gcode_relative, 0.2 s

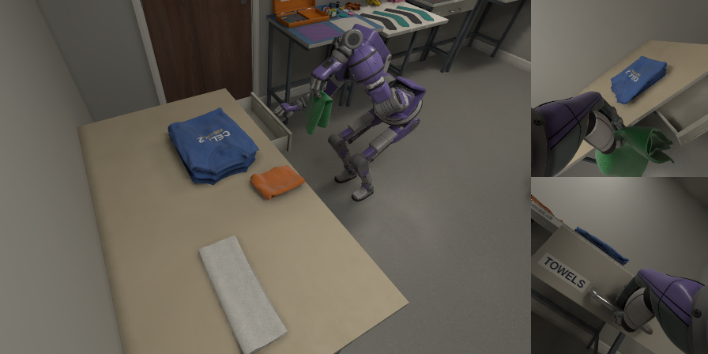R 604 -161 690, 70 0 -71, 71 0 70, 5, tips 16 38 123, 20 58 125, 4 59 124, -12 60 121. L 613 147 1043, 1 0 -100, -100 1 -1, 5, tips 9 -39 123, 21 -57 125, 4 -61 125, -12 -57 123. Base. Camera 1336 995 1697, -34 -59 -73, -88 48 2

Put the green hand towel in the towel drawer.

T1 G91 G1 X-4.6 Y0.7 Z-0.1 A0.1 B0.2 C0.1 S0.0
T2 G91 G1 X0.0 Y0.0 Z0.0 A0.0 B0.0 C0.0 S0.0
